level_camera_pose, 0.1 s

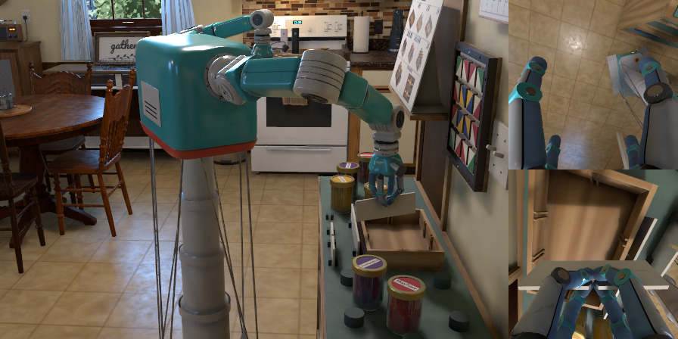R 321 547 1342, 5 100 0, -83 4 56, 4, tips 0 -8 122, 8 0 123, 0 9 123, -10 0 122. L 25 368 2133, 0 100 0, 83 0 -55, 126, tips 0 73 123, 73 0 123, 0 -73 123, -73 0 123. Base. Camera 687, -1 32 95, 100 2 0
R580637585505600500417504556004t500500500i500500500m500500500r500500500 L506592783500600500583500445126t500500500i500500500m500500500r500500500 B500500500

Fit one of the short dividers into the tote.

R586639579506600500431504572000t500515491i478500484m500477484r522500485
